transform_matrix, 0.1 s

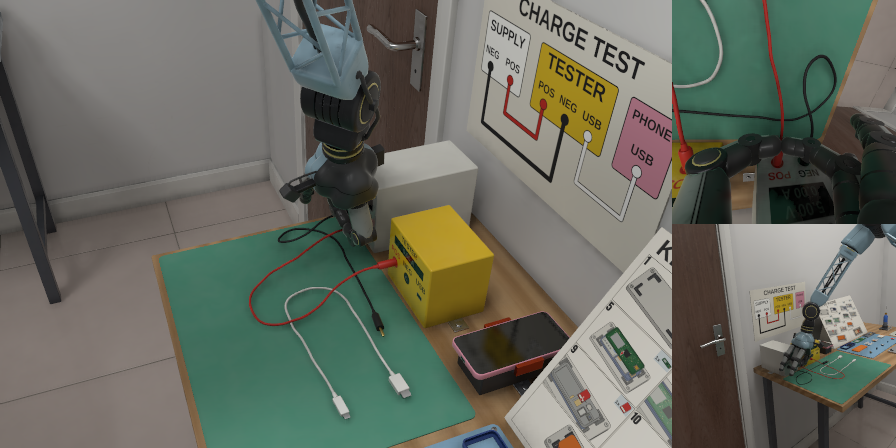R 686 225 44, 10 23 -97, -25 95 20, 0, tips 0 -15 159, 30 95 176, 0 5 160, -30 95 176. Camera 480 -601 692, 18 78 -60, 98 -22 0
matrix: -0.964 -0.246 0.095 0.686 -0.219 0.947 0.233 0.225 -0.148 0.204 -0.968 0.044; gripper: 0.000; thumb: 0.000 -0.015 0.159; index: 0.030 0.095 0.176; middle: 0.000 0.005 0.160; ring: -0.030 0.095 0.176

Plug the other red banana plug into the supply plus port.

matrix: -0.964 -0.247 0.095 0.684 -0.220 0.947 0.232 0.225 -0.147 0.203 -0.968 0.044; thumb: 0.000 -0.011 0.156; index: 0.030 0.102 0.172; middle: 0.000 0.000 0.156; ring: -0.030 0.102 0.173
